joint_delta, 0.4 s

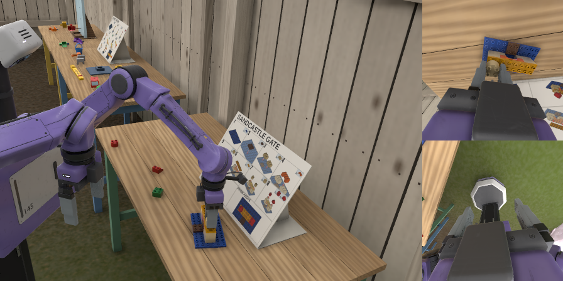R joints 152 40 68 116 -5 -110 103, 341 -110 1011, 0 0 -100, 0 -100 0, 94. L joints 139 -1 13 82 9 -67 -122, 571 162 824, 0 0 -100, -41 91 0, 30. Torso joints 572. Base. Camera 779 -699 1551, -22 86 -46, 96 28 6

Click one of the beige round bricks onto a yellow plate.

L497500499500498503499490
